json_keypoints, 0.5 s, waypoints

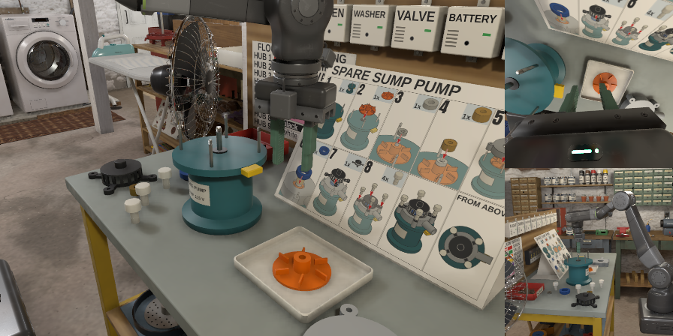R 557 -286 158, 0 0 -100, 32 -95 0, 40. Base. Camera 156 -691 396, 57 72 -41, 78 -62 -1
{"arm": {"points": [556.6, -286.4, 277.9, 547.4, -257.6, 158.0, 566.2, -314.1, 157.8]}, "base": [0.0, 0.0, 0.000]}

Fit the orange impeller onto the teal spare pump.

{"arm": {"points": [515.8, -357.7, 183.9, 510.0, -328.3, 64.0, 522.2, -386.6, 63.9]}, "base": [0.0, -0.1, 0.000]}
